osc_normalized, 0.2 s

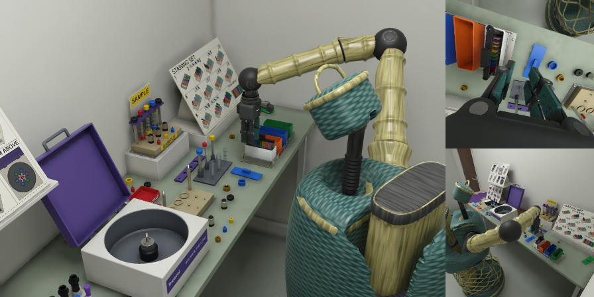R 643 -204 942, 0 0 -100, -37 93 0, 30. Base. Camera -598 977 1922, 66 -55 -52, -65 -76 -2

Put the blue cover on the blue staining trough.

[-0.088, 0.168, -0.126, -0.002, -0.004, -0.019, 0.47, 0.000, 0.000, 0.000]
